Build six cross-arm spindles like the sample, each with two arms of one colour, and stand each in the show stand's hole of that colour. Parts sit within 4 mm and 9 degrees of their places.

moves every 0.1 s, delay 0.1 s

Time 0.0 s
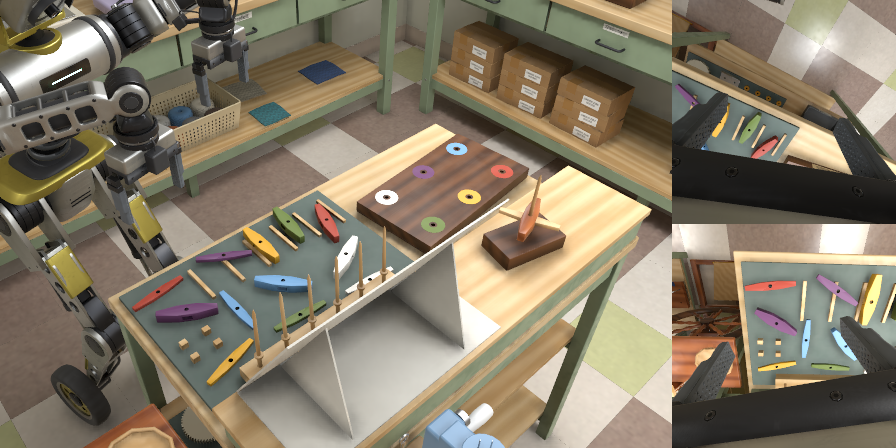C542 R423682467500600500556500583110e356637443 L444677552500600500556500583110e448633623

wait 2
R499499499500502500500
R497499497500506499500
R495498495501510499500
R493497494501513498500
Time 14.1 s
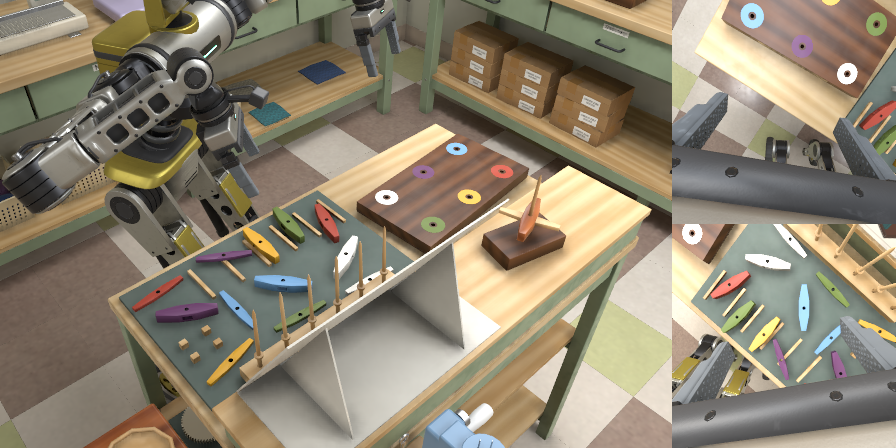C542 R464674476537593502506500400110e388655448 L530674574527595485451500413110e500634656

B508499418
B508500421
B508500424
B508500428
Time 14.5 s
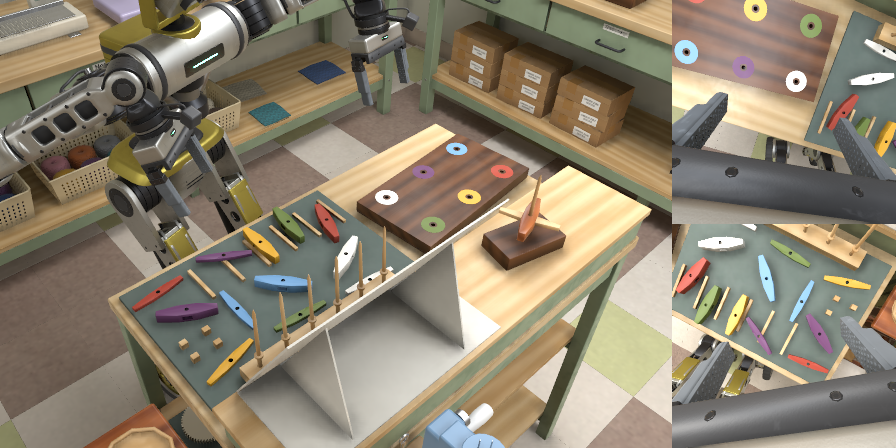C542 R441674464537593493482500402110e360655455 L529674543522595479431500427110e519634629

B507499433
B506499438
B506500444
L500500501 B505500450
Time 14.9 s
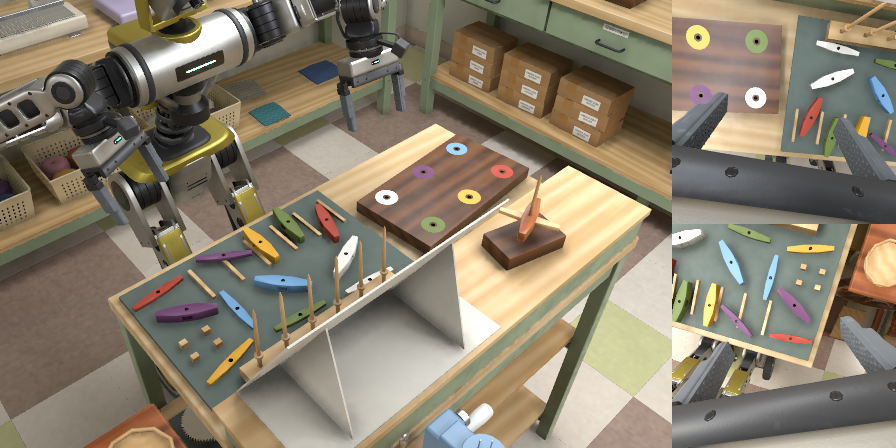C542 R420674458535593486463500407110e339655466 L522674519518595475418500442110e530634604

R501500500 B505500457
B504500464
B503500471
R501500500 B502500479
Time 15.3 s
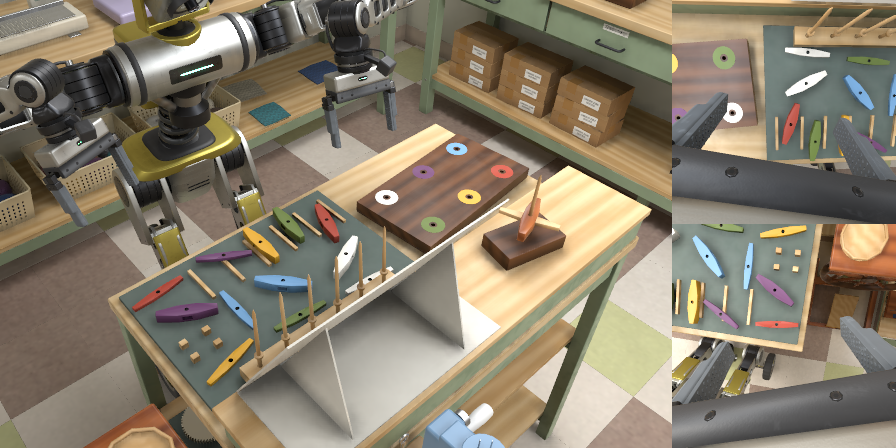C542 R407674456533593482452500412110e327655475 L516674505515595473412500453110e534634587

L500500501 B501500487
R501500500 L501500501 B500500494
hold
hold
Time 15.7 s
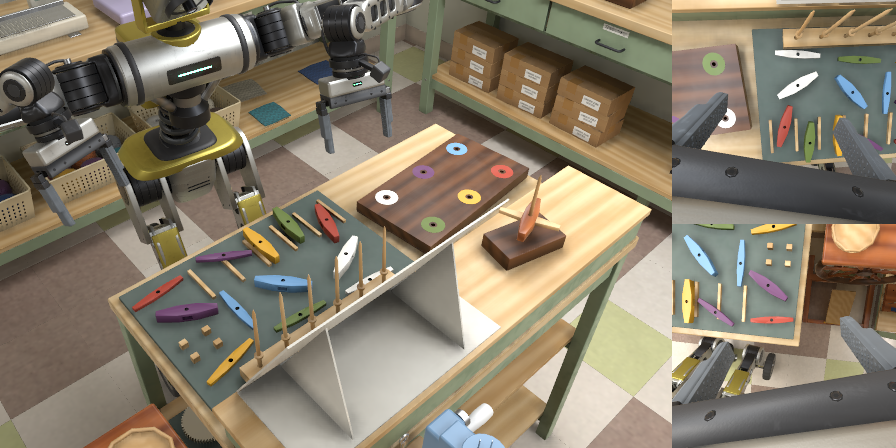C542 R404674456532593481449500414110e323655479 L514674501514595472410500456110e535634581

hold
hold
B500500505
B500500517
B500500529
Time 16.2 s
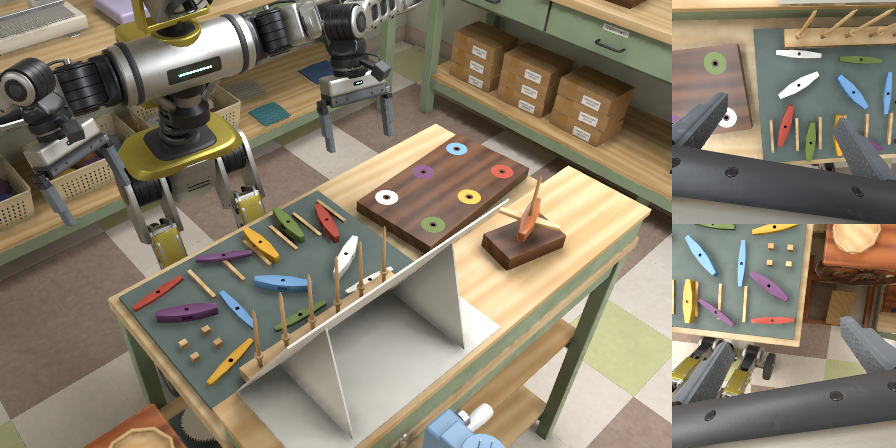C542 R405674456532593481450500414110e323655478 L515674502514595473411500455110e535634582

R501500500 L501500501 B500500532
B500500520
L499500500
hold
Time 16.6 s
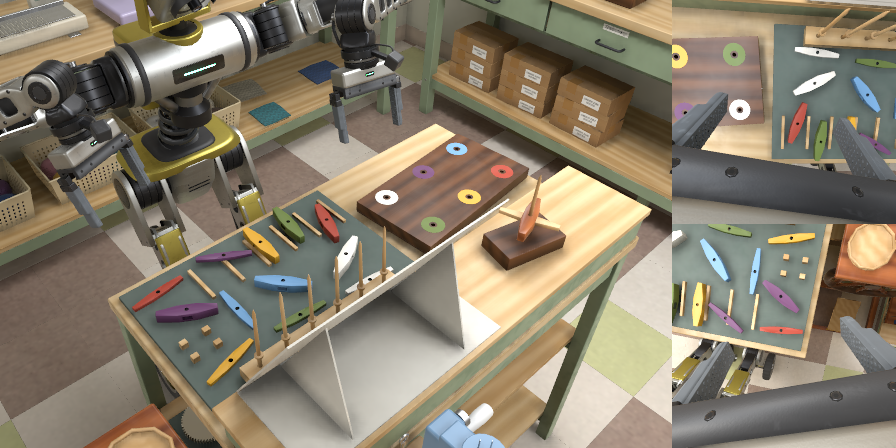C542 R414674456533593484456500410110e331655471 L520674510516595474414500448110e534634591

R499500500
hold
hold
hold
L502504487500498500460
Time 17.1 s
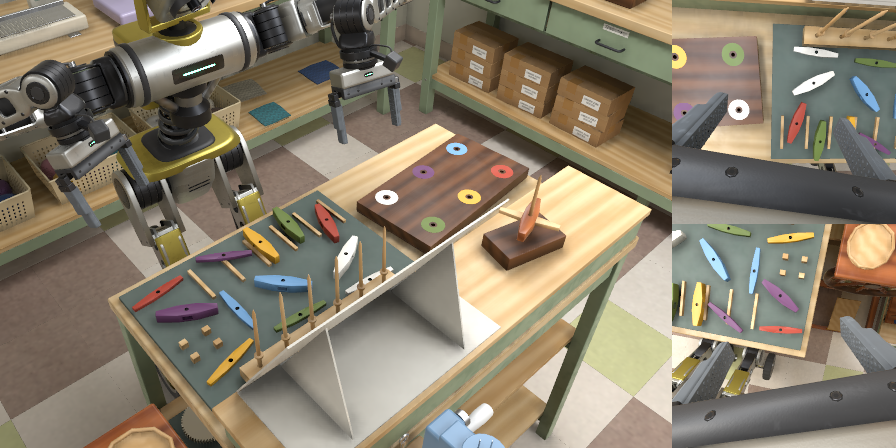C542 R413674456534593484456500410110e331655472 L519674510516595474414500449110e534634591

L505508473501497501460
L507513461502495501460
L509514455502494501500
L509515452501494501500
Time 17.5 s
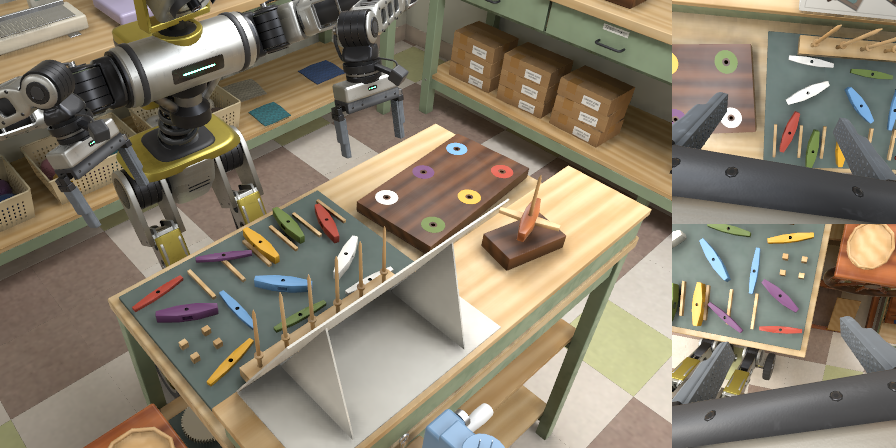C542 R413674456534593483456500410110e331655472 L521677500516596476416500445110e533634581

L509517451501494501460
L509519451501494501460
L508521454501494501500
L507525463500495501500
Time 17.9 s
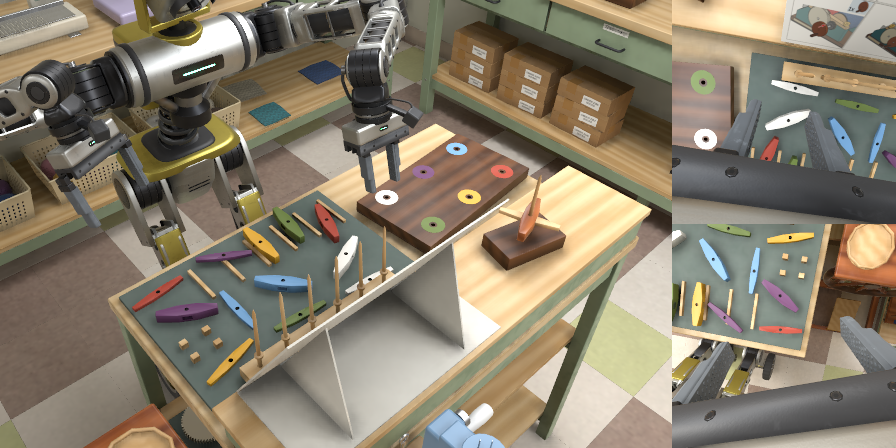C542 R413674456533593483456500410110e331655472 L525684479516597480422500438031e526638561

L505530473500497500500
L504533485
L502534495
L501532500
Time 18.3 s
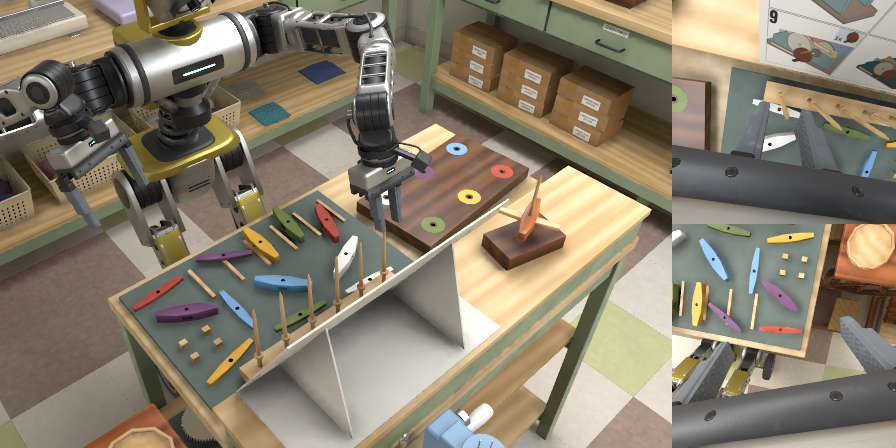C542 R413674456534593483456500410110e331655472 L527697467516597482425500434030e519645549

L500527500
L500516500
hold
hold
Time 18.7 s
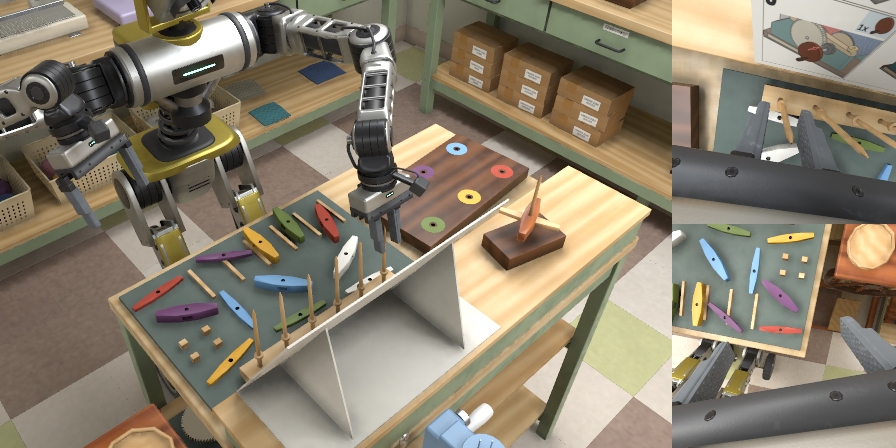C542 R413674456534593484456500410110e331655472 L527708467516597482425500434030e521651549

hold
hold
L500500500500500500470
hold
hold
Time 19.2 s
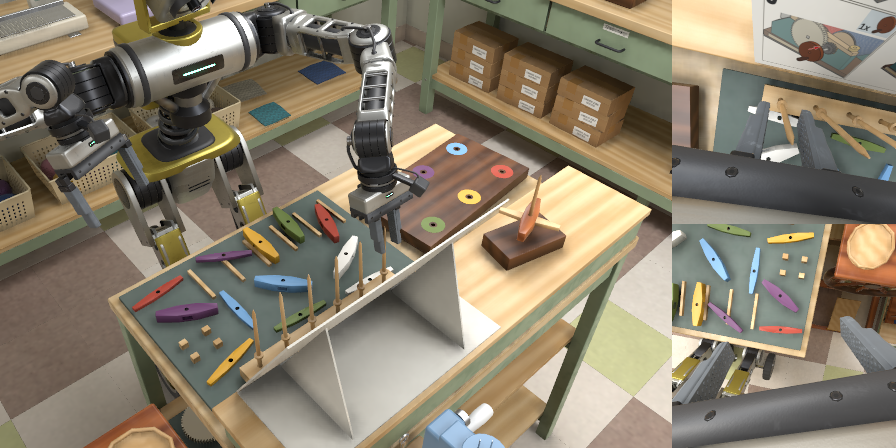C542 R413674456534593484456500410110e331655472 L527708467516597482425500434028e521650549

hold
L500497500
L500486500
L501474503
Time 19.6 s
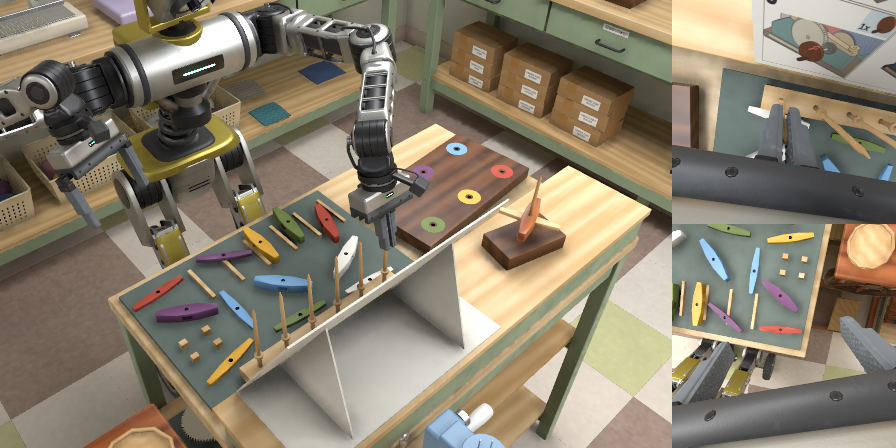C542 R413674456534593484456500410110e331655472 L527708467516597482425500434005e521650549

L511471515
L524476529e517484527
L531485537
L533492540501500501500
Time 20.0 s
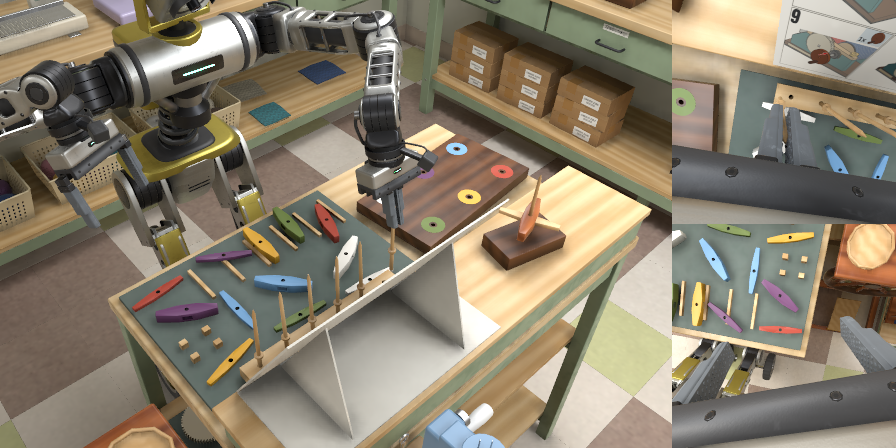C542 R413674456534593484456500410110e331655472 L532697473516597482425500434005e524644555

L535496541
L535498541
L535498541
L535499541
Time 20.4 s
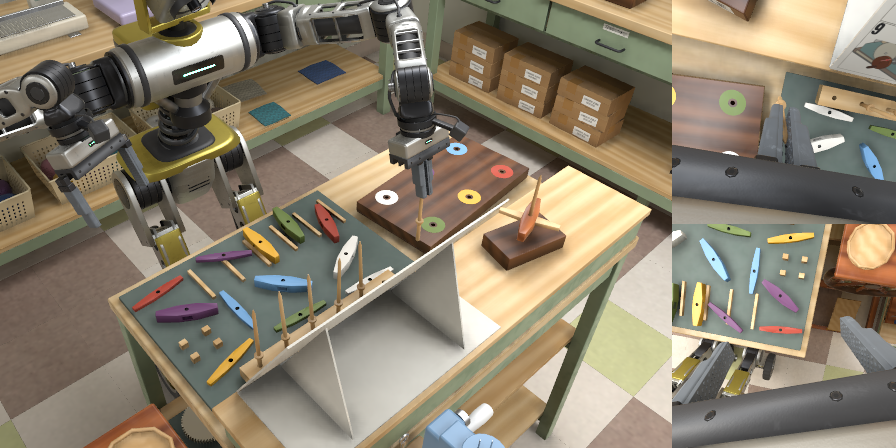C542 R413674456534593484456500410110e331655472 L547694491516597482425500434005e533644572

L534499541
L534499541
L535498541501499501500
L535499541e503502529
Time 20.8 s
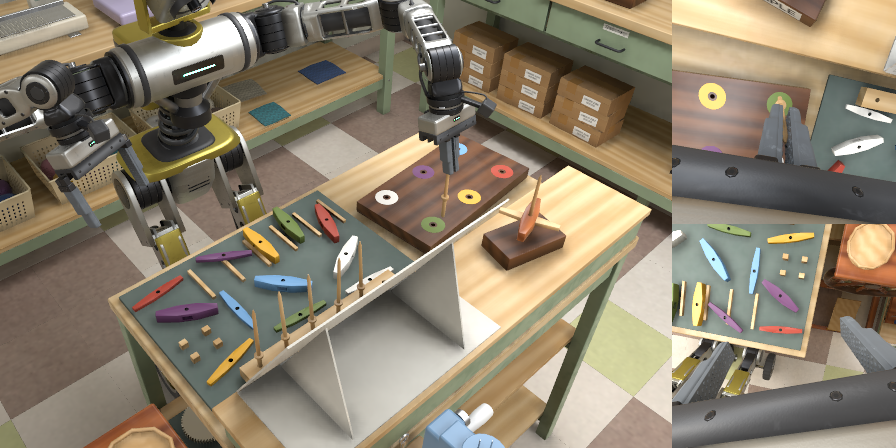C542 R413674456534593484456500410110e331655472 L561694508516597482425500434005e538646588

L535499541501500500500e502502527
L535498541e501504526
L535499541e500505524
L535499541
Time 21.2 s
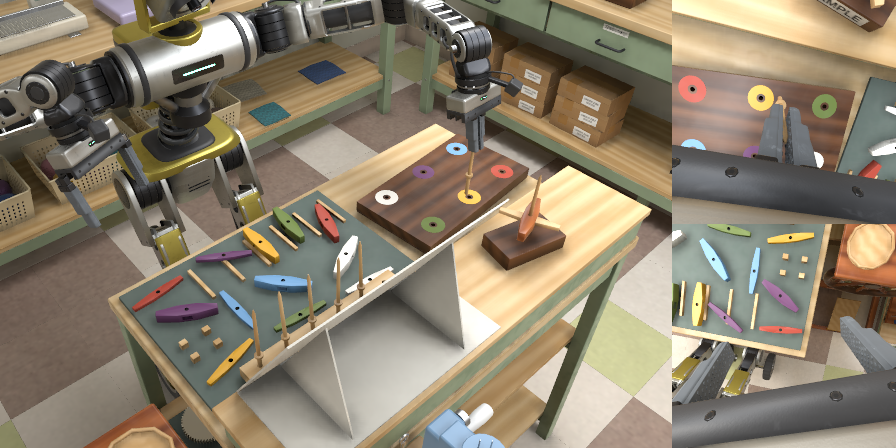C542 R413674456534593484456500410110e331655472 L576693526515597483425500434005e539647601

L534500541
L534501540
L534504540501500500500
L532506537
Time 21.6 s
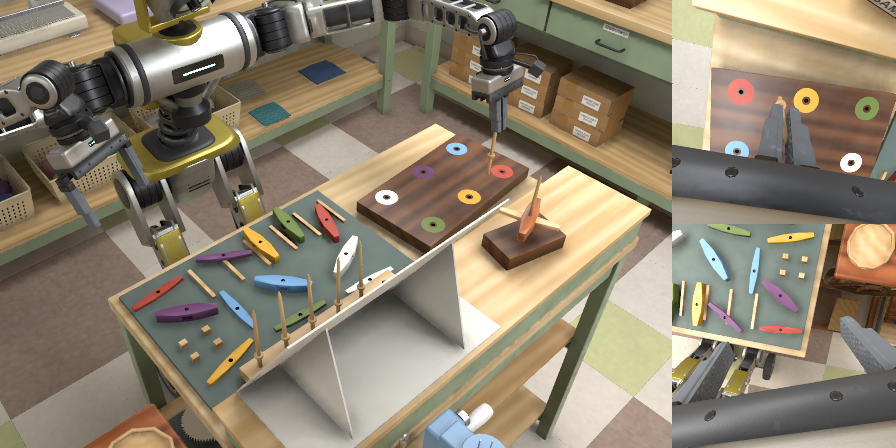C542 R413674456534593484456500410110e330655472 L591693544515597483425500434005e538650609

L523512527
L514516515
L506512507
hold
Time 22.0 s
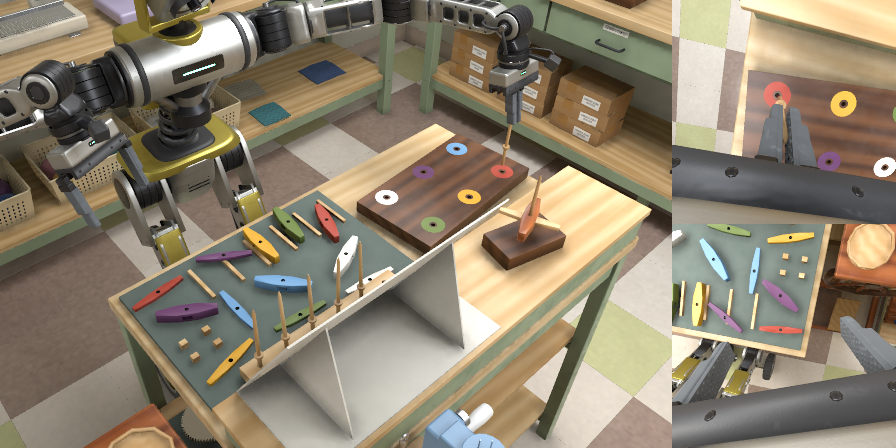C542 R413674456534593484456500410110e330655472 L601698556515598484425500434005e538652611

hold
hold
hold
L500504498500500501500
L500509497
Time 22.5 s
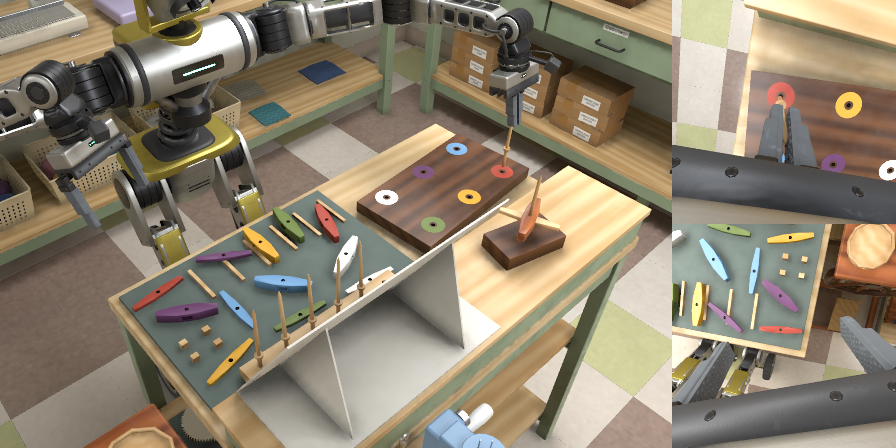C542 R413674456534593484456500410110e331655472 L602699556515598484425500434005e538653611

L500511498500500501500
L500512500
L500514500
L500518500
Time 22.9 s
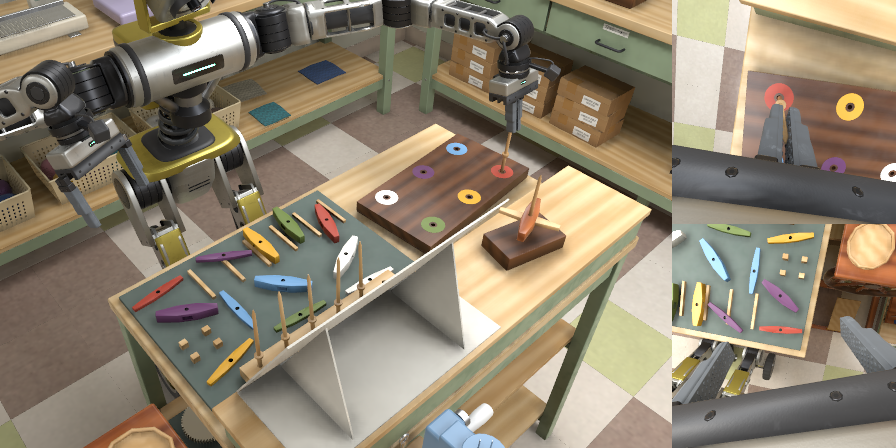C542 R413674456534593484456500410110e331655472 L602703556514598484425500434005e539654610

L500512500
L500504500499500501500
hold
hold
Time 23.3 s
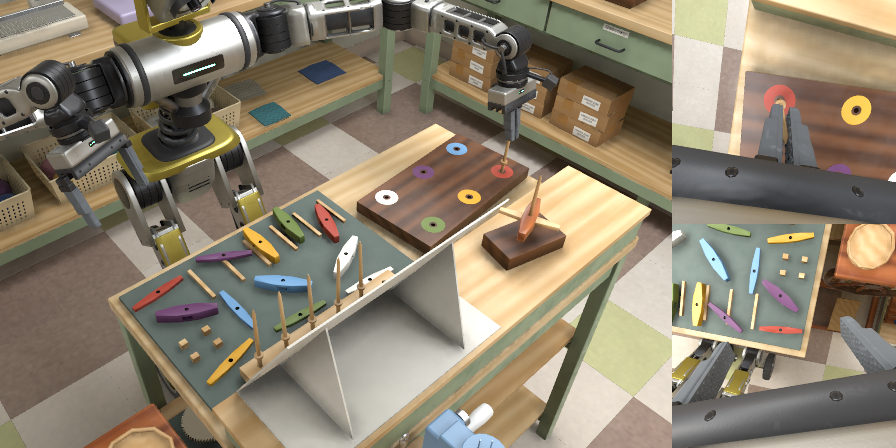C542 R413674456534593484456500410110e331655472 L602708556513598484425499434005e539656610

hold
hold
hold
L499499499
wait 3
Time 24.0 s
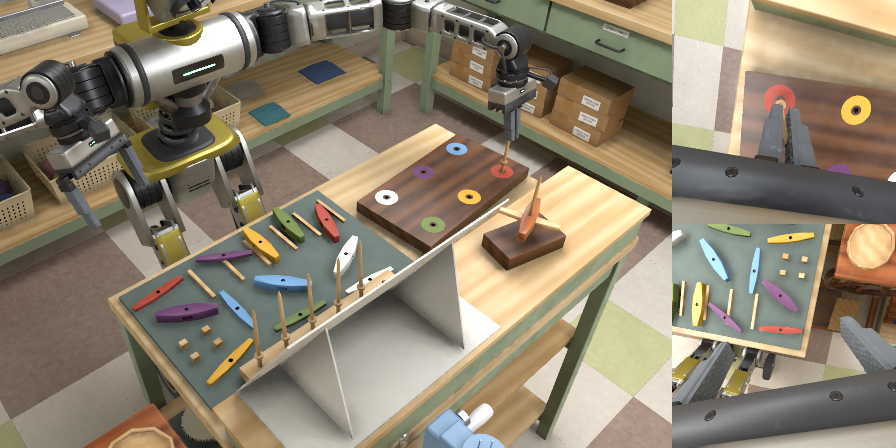C542 R413674456534593484456500410110e331655472 L602708556514598484425499434005e539656610

L499500499500500500525
hold
hold
hold
L501492501
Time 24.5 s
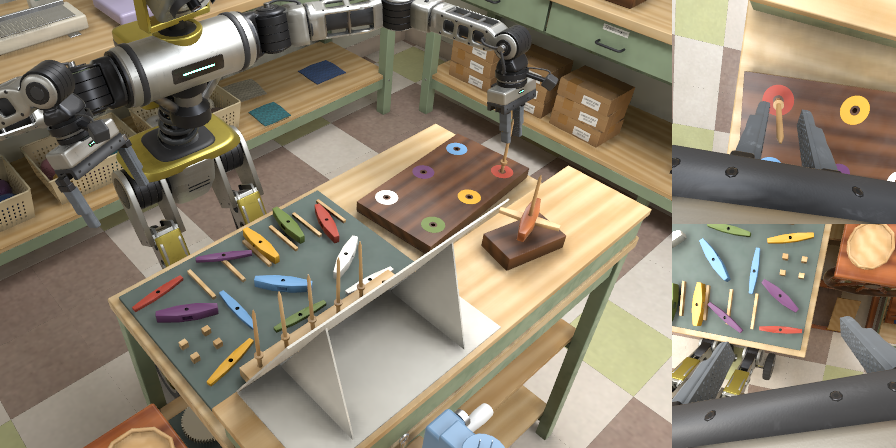C542 R413674456534593484456500410110e330655472 L602708555514598484425500434030e539656610

L500478500
L497466496
L492459491e498483495
L483464481e498483494
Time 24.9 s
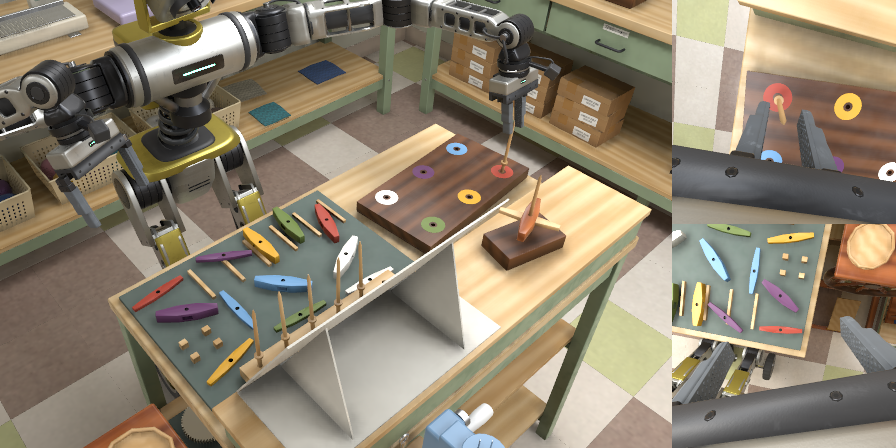C542 R413674456534593483456500410110e331655472 L601700555514598484425499434030e539653610

L472478469500500500500e499489494
L466491461e500495491
L464496458e500495488
L463498458499500500500e500494486
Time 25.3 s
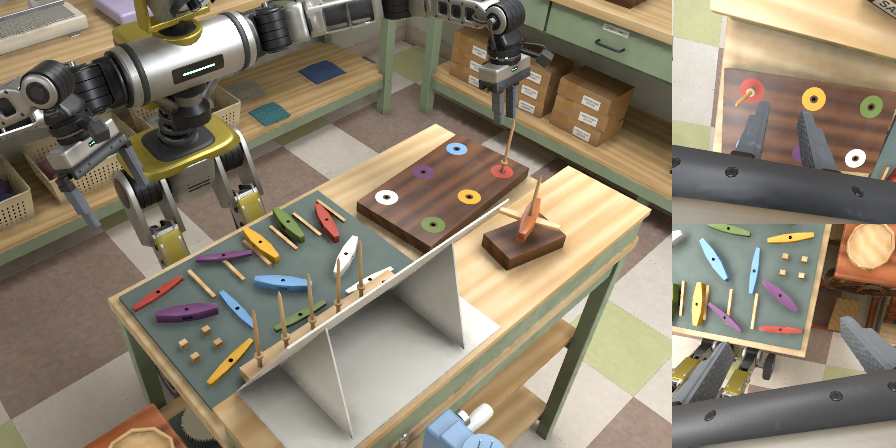C542 R413674456533593484456500410110e331655472 L591689543514598484425500434030e538648607

L463498458
L464499459
L464500458500500500500
L464500458
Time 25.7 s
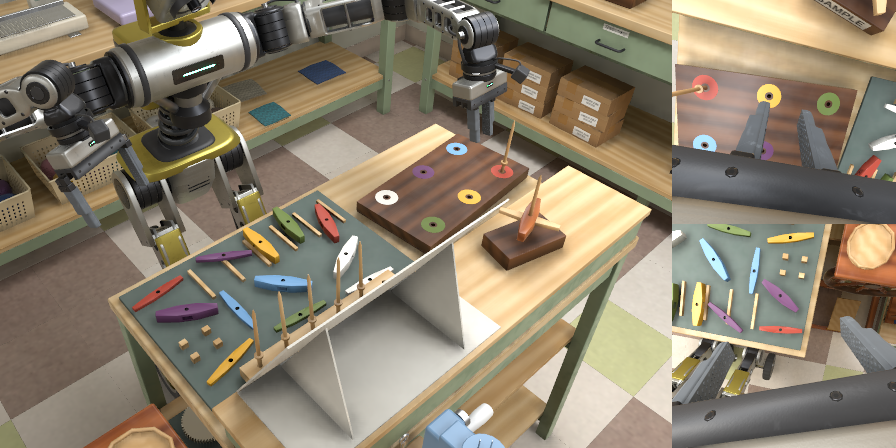C542 R413674456534593484456500410110e331655472 L575688525514598483425499434030e538645599

L463499458
L463499458
L463499458499500499500e492491467
L464499459
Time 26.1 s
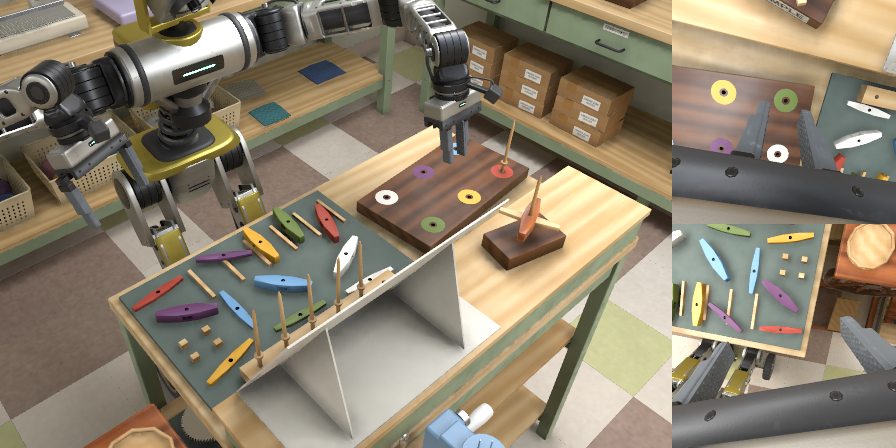C542 R413674456534593483456500410110e331655472 L559688507514598483425500434030e537643586

L464499459
L464500458
L463499458
L463499459
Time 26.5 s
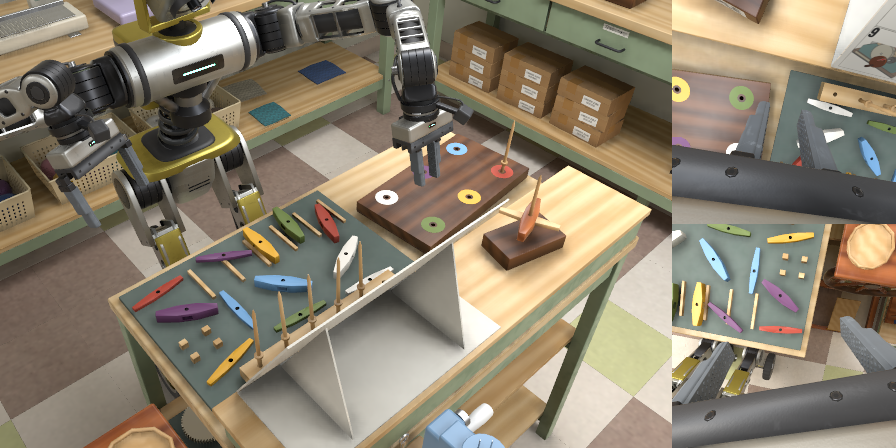C542 R413674456533593483456500410110e331655472 L544688489515597483425500433030e531640570

L463500459
L464501458
L464503458499500499500
L467508462
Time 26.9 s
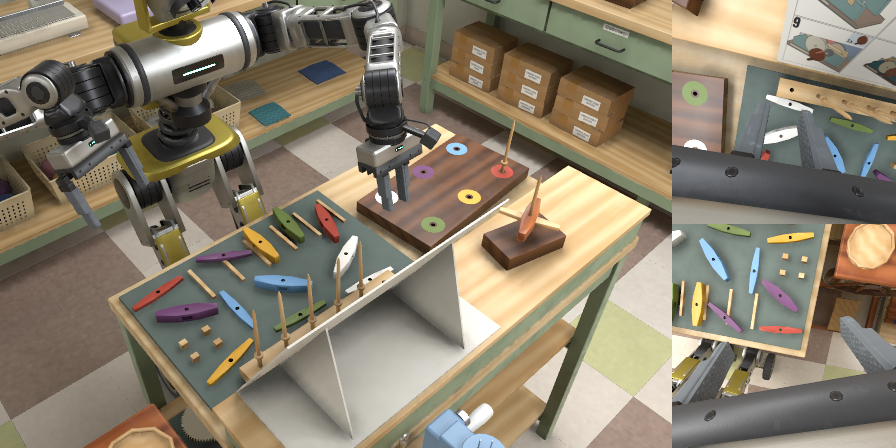C542 R413674456533593483456500410110e331655472 L528688471515597483425500433030e520641552

L472516468
L481525478
L491532490
L499534498
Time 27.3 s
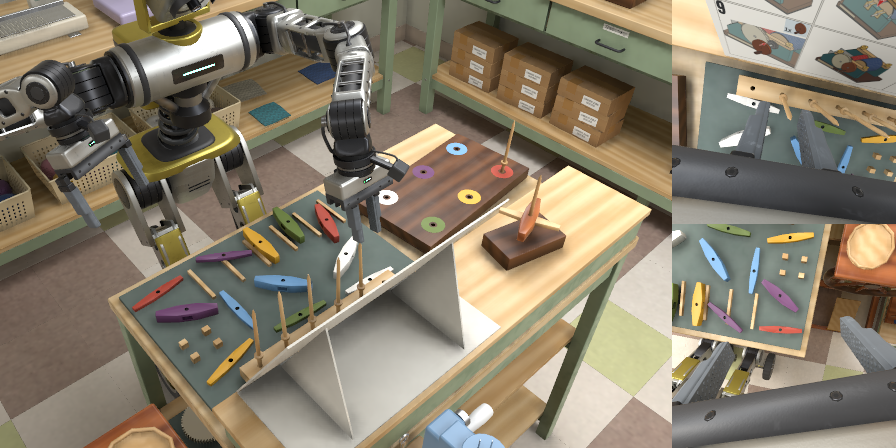C542 R413674456534593483456500410110e331655472 L516694457516597483425500433030e508645539

L501532500
L500522500
L500510500
hold
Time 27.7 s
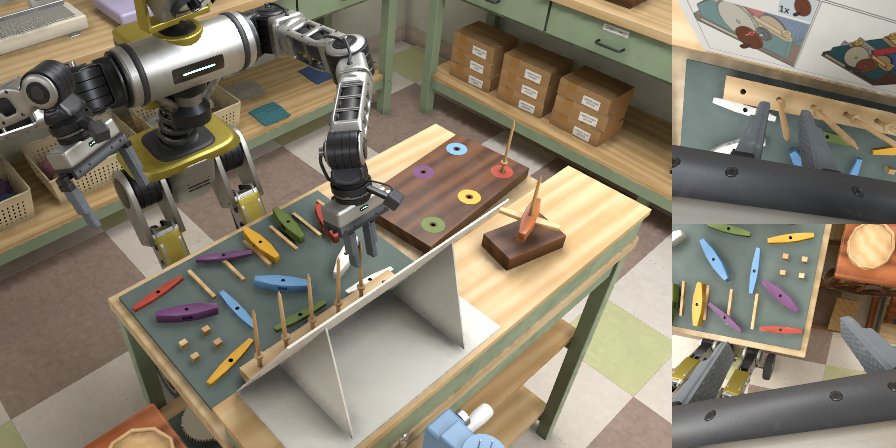C542 R413674456534593484456500410110e331655472 L516707456516597482425500433030e509651538

hold
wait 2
L500500501
hold
hold
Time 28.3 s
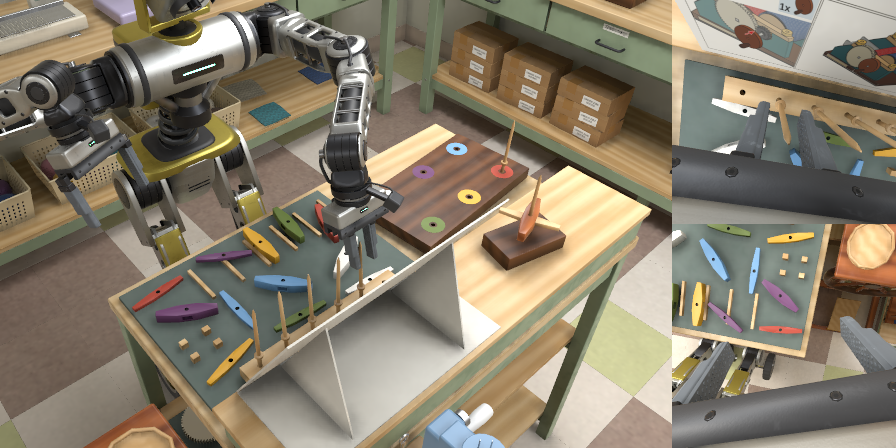C542 R413674456534593484456500410110e330655472 L516708457516597482425500433030e510652538

hold
L500500500500500500470
hold
hold
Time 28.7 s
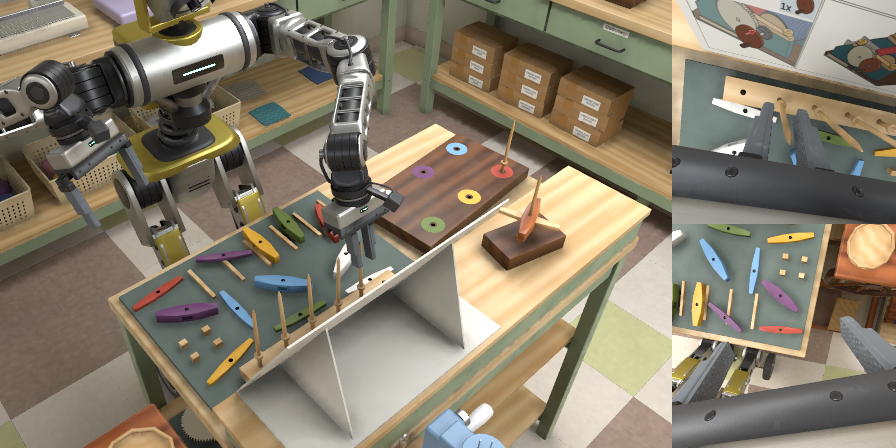C542 R413674456534593484456500410110e330655472 L516708457516597482425500433008e510651539

hold
L500493500
L500480501
L504472509
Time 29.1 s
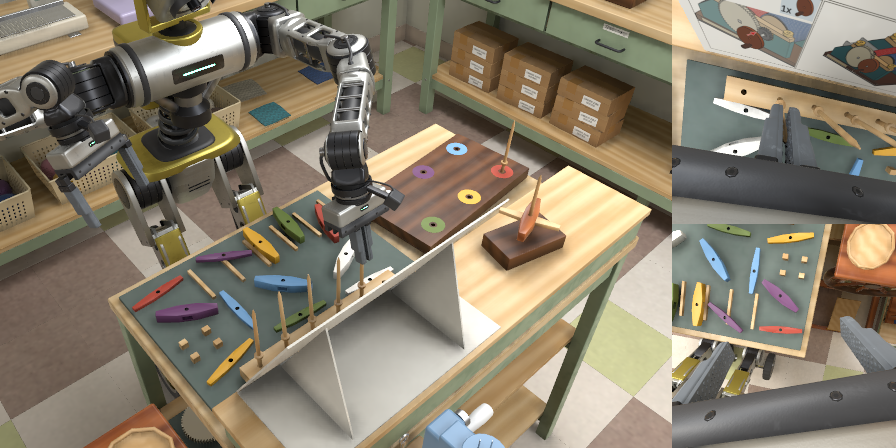C542 R413674456534593484456500410110e331655472 L516705457516597482425500433005e510651539

L512473524
L519480537e531480535
L523488544
L524494547501500501500
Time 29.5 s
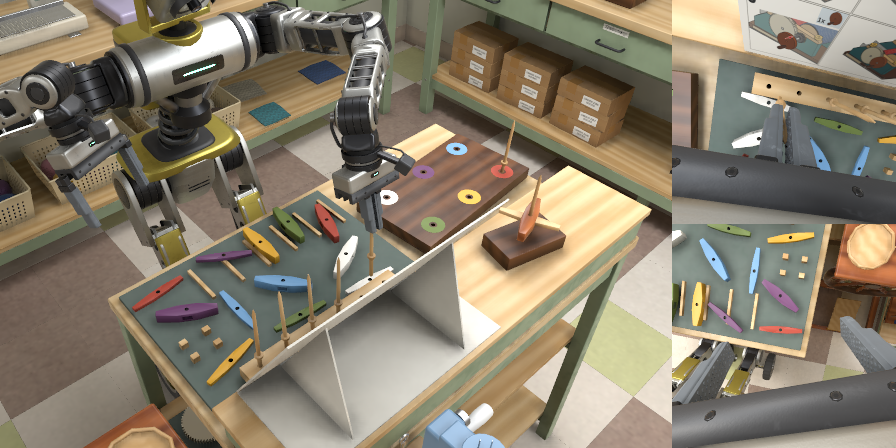C542 R413674456534593484456500410110e331655472 L522695468516597481425500433005e518644548

L524497548
L525499548
L525500548
L525499547
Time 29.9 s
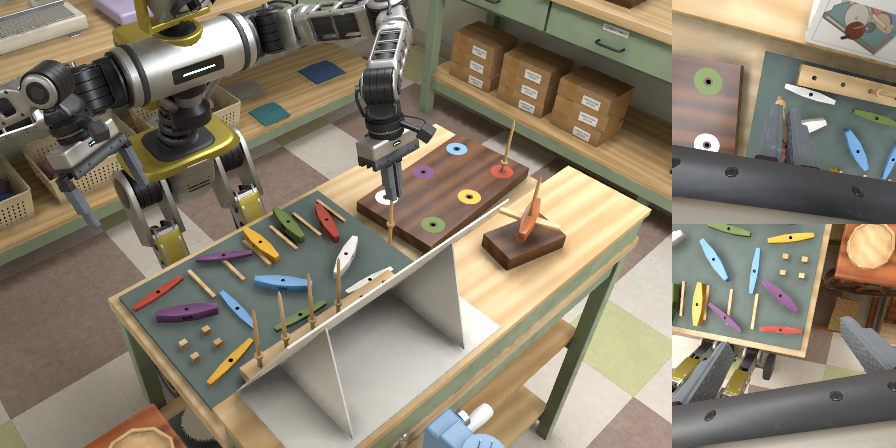C542 R413674456534593484456500410110e331655472 L532694488516597482425500433005e530641567

L525499547
L524499547501500501500
L524499547
L525499547e504504545
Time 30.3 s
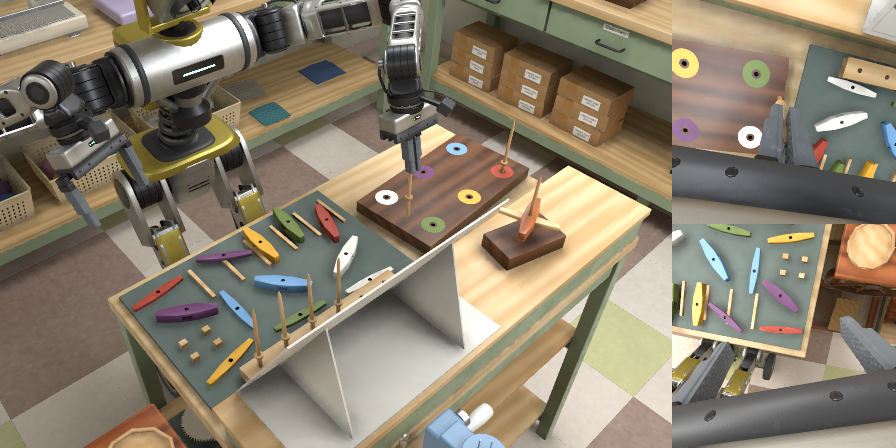C542 R413674456534593484456500410110e331655472 L542693509515597482425499434005e537643588

L525499547501500500500
L524499547
L524499547
L525499547501500500500
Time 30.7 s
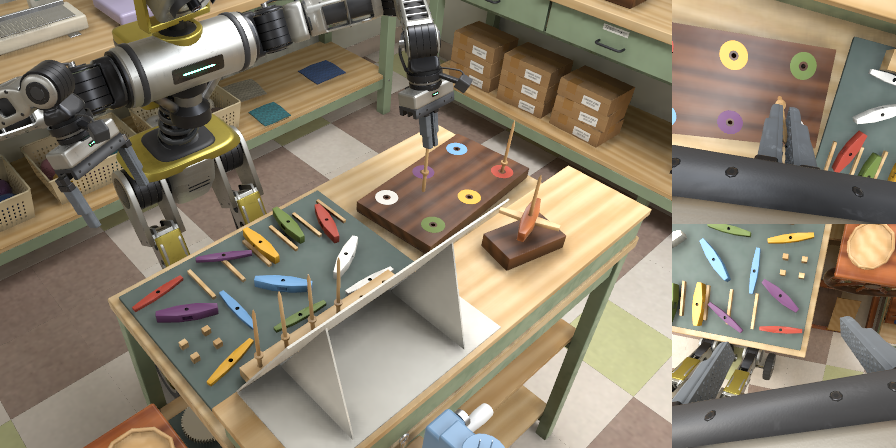C542 R413674456534593484456500410110e331655472 L553693529515597482425499434005e538646608

L525499547
L524499547501500501500
L524499547
L525499547501500500500
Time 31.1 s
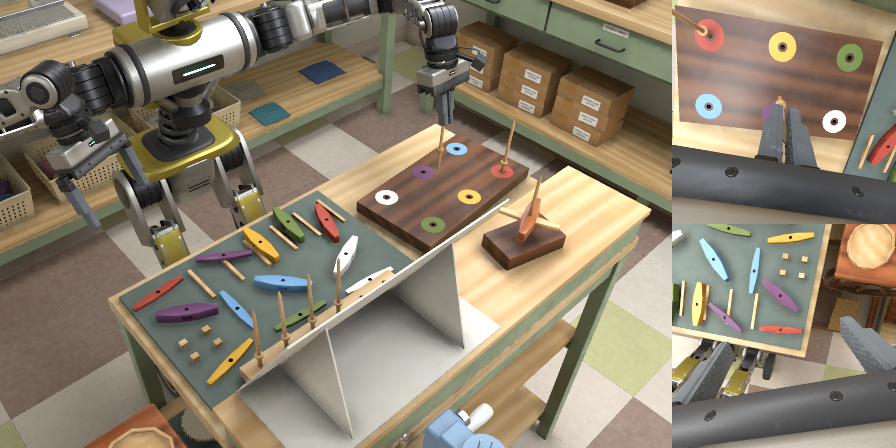C542 R413674456534593484456500410110e331655472 L563692549514598483425499434005e534652624

L525500547
L525502546
L524505546
L519510538501500500500
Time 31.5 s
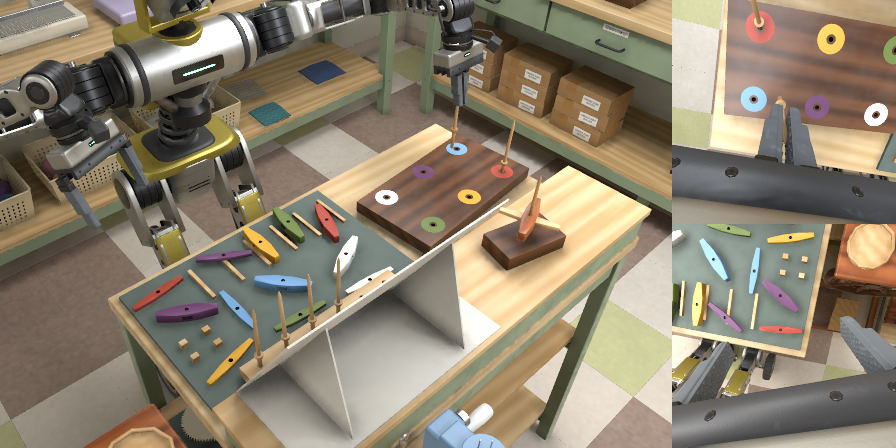C542 R413674456534593484456500410110e331655472 L574693569514598483425500434005e529658636

L512516524
L506515511
L502508504
hold
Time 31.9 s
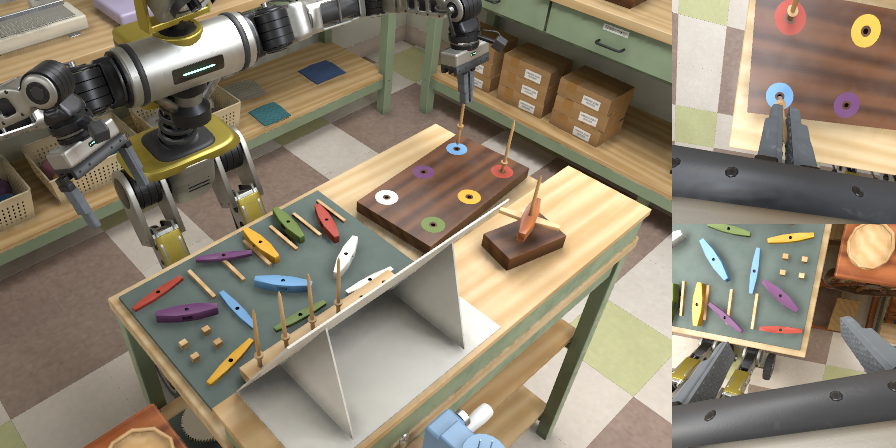C542 R413674456534593484456500410110e331655472 L578698579514598484425500434005e526662641

hold
hold
L500504499500500501500
L500509499
L500511499
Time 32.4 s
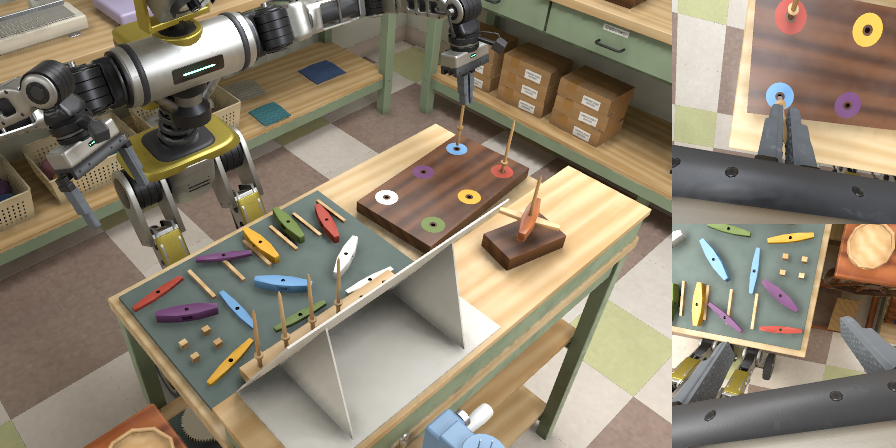C542 R413674456534593484456500410110e331655472 L578700579513598484425500434005e526662641

L500511499
L500515500
L500518500
L500512500
